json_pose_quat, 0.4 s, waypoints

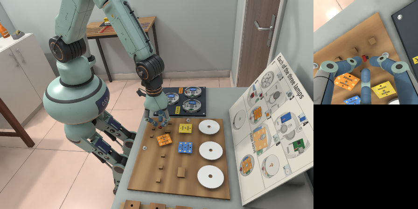R 399 -189 42, -1 0 -100, 86 51 -1, 17, tips 0 -17 146, 14 8 147, -14 8 147. Base. Camera 596 -784 617, -25 75 -61, 97 20 -14
{"arm": {"position": [0.399, -0.189, 0.042], "rotation": [0.002, -0.497, -0.868, 0.003], "gripper": 0.017, "thumb": [0.000, -0.017, 0.146], "index": [0.014, 0.008, 0.147], "middle": [-0.014, 0.008, 0.147]}, "base": [0.000, 0.000, 0.000]}

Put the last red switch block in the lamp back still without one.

{"arm": {"position": [0.399, -0.189, 0.046], "thumb": [0.000, -0.017, 0.147], "middle": [-0.015, 0.008, 0.146]}}
